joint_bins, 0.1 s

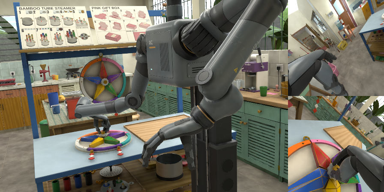R joints 6 16 38 68 -20 -106 127, 248 -619 892, -1 0 -100, -98 -19 1, 16, tips 17 30 123, 25 60 124, 6 65 125, -14 43 56. L joints 49 134 -97 134 -159 -17 -123, 300 368 1083, 18 -10 -98, -86 47 -20, 96, tips 17 13 122, 29 -106 123, 6 -107 125, -18 -107 121. Torso joints 853. Base. Camera 602 953 1381, -38 -91 -18, -92 39 -7

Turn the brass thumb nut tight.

128 128 128 129 128 128 128 32 126 119 130 128 129 128 128 136 131 128 128 128 128 128 128 128 128 128 128 255 128 128 128 128 128 128 128 128 128 128 128 128 128 128 128 128
